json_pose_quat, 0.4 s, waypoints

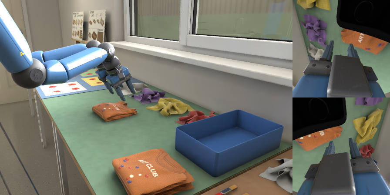R 615 -66 885, 44 1 -90, 90 0 44, 48. L 615 57 885, 44 -2 -90, -90 0 -44, 48. Base. Camera 140 -965 1209, 51 80 -32, 84 -54 0
{"right": {"position": [0.615, -0.066, 0.885], "rotation": [0.153, 0.688, 0.690, 0.163], "gripper": 0.048}, "left": {"position": [0.615, 0.057, 0.885], "rotation": [0.153, -0.687, 0.691, -0.167], "gripper": 0.048}, "base": [0.000, 0.000, 0.000]}

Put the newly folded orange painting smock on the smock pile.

{"right": {"position": [0.536, -0.066, 0.884], "rotation": [0.193, 0.681, 0.676, 0.204], "gripper": 0.051}, "left": {"position": [0.536, 0.057, 0.885], "rotation": [0.194, -0.679, 0.678, -0.205], "gripper": 0.051}}
